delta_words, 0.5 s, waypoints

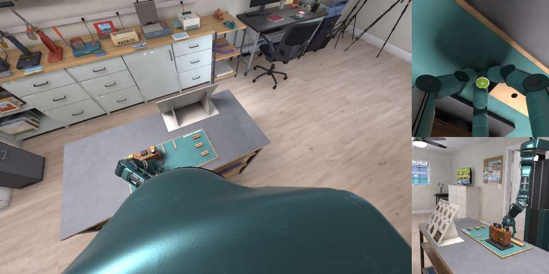R -296 825 218, 0 100 0, -86 0 -51, 18, tips 0 -14 153, 16 9 152, -17 10 152. Base. Camera 858, 0 87 50, 100 0 0

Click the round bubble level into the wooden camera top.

R left 1 up 16 close 7t500507499i497498499m503498499 B500500500
